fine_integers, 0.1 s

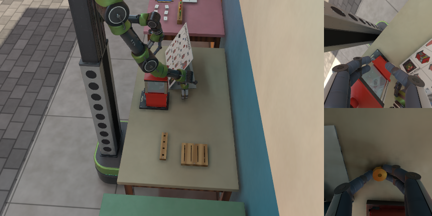R 421 67 17, 1 0 -100, 18 -98 0, 20, tips 0 -17 143, 12 19 145, -12 22 146. L 198 182 268, -29 -25 -92, 72 58 -39, 32, tips 0 25 145, 12 -24 146, -12 -24 147. Base. Camera 405 -1455 1538, -6 67 -74, 100 9 0
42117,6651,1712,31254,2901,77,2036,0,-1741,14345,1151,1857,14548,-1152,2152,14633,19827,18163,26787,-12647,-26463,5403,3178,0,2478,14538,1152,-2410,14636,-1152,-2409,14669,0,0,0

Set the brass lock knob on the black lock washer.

42126,6664,1730,31255,2902,80,547,0,110,13612,1151,265,13945,-1152,45,13838,19835,18174,26782,-12646,-26463,5392,3161,0,2449,14492,1151,-2380,14711,-1152,-2420,14663,-16,19,1
